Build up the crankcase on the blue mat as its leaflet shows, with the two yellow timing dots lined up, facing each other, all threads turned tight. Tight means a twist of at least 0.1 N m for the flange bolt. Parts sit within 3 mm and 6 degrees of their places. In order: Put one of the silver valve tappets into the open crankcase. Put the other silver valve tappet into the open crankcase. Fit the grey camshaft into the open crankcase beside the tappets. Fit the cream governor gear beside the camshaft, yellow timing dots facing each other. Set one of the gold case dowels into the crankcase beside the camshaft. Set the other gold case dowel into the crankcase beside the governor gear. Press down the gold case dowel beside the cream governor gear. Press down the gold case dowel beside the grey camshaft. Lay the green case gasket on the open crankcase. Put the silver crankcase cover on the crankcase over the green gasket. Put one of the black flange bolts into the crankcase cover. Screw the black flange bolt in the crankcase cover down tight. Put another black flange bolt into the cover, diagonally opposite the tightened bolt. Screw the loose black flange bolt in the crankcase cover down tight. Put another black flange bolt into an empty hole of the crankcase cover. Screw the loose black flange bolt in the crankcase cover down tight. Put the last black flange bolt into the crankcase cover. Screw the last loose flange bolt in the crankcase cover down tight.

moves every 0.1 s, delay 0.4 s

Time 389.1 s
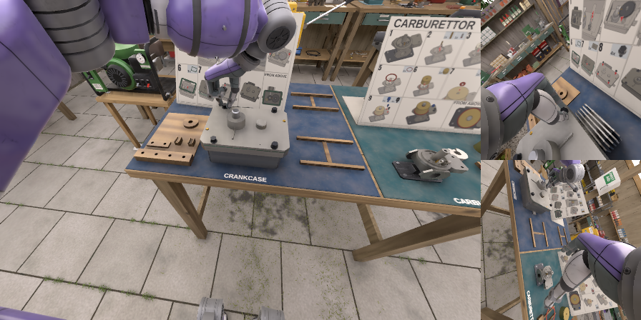C551 R604529276536591523446500584096t515488623i521606624m504606625r487607622e598486173 L490563354495600502592505461002t515466625i516441626m507457574r490460566e453506304

L499500501500551500500m500500497
L499500500501559500500i503516494m500500497r500500497
L499500500500559499500
L500500501500560499500t502483494m500500497r500499497e444511483
L500500501500559499500
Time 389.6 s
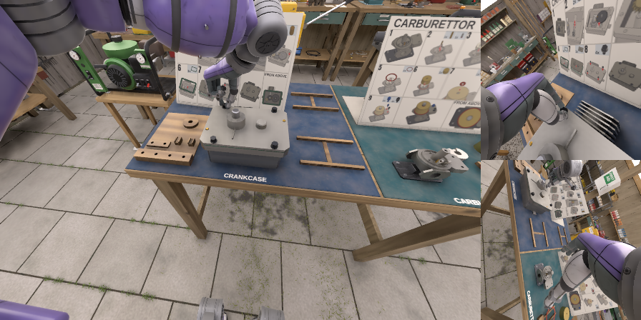C551 R604529276535591523446500584096t515488623i521606624m504606625r487607622e598486173 L490563354496600503576505435000t515464624i516442625m507457570r490460561e445501302

L500499501501551499500m500500497
L500500501501544499500m500499498r500499499
L500500501500541499500
L500500501500540500500
L501499501501539500500m500499499r500499499
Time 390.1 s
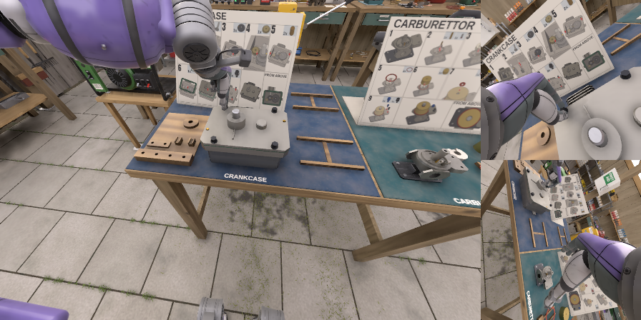C551 R604529276536591523446500584096t515488623i521606624m504606625r487607622e598486173 L490564354501600504479504402000t515464624i516442625m507456566r490459557e417504295

Re500501500 L501499501501541500500e507535511
L501499501500547500500e520544517
L500500501500551500500
L501500501500552500500
L501500500500551500500
